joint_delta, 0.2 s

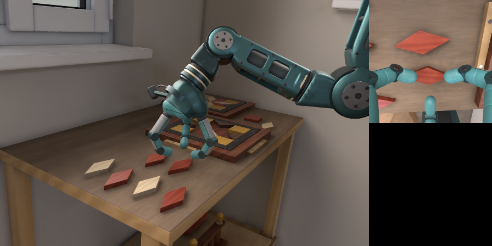R joints -47 -1 111 24 -79 142, 283 277 30, 0 -1 -100, -7 -100 1, 47, tips 0 -32 136, 28 16 136, -27 16 136. Torso joints 732. Base. Camera -275 598 308, 83 -47 -30, -47 -88 8

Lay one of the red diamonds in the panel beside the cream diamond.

R492497492497518506500t500500500i500500500m500500500 B500500500
